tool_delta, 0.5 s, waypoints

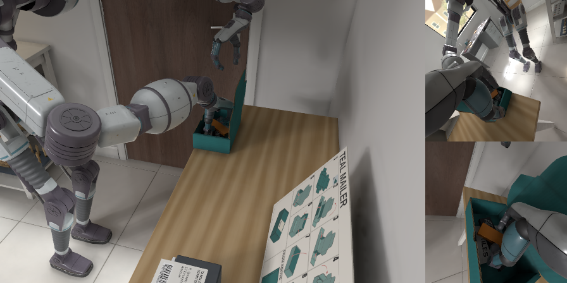R 39 760 1090, 2 100 1, 77 -2 64, 28, tips 24 25 133, 25 91 136, 9 54 93. L 67 579 1281, 10 98 -14, 83 -1 55, 56, tips 21 -20 153, 30 -96 155, 6 -97 155. Base. Camera 1593, 1 60 80, 100 -2 0

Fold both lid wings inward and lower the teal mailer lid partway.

R497473419500501464499t500500500i500500500m500500500 L500500500500500500501t500501501i500500500m500500500
